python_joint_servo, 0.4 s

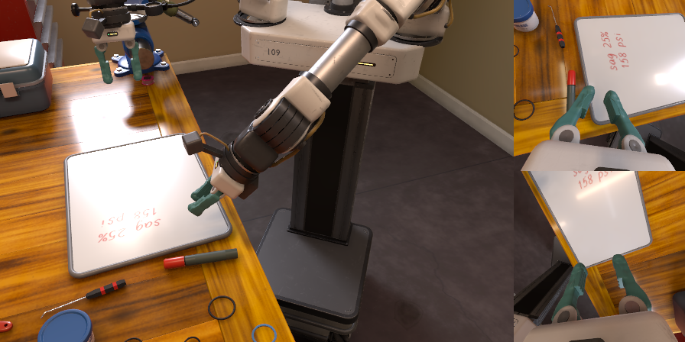R joints 30 17 3 111 12 47 -66, 432 -329 208, 15 11 -98, 53 -85 -2, 38. L joints 1 68 32 67 15 28 -79, 597 -103 90, 22 -63 -74, -96 -29 -4, 15. Torso joints 769. Camera 1058 158 556, -75 -26 -61, -33 95 0
right.servo_j([0.516, 0.305, 0.060, 1.935, 0.202, 0.824, -1.147])
right.gripper.move(0.038)
left.servo_j([0.015, 1.184, 0.565, 1.177, 0.264, 0.493, -1.384])
left.gripper.move(0.015)
torso.move(0.769)

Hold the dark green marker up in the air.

left.servo_j([-0.020, 1.173, 0.395, 1.154, 0.268, 0.471, -1.166])
left.gripper.move(0.032)
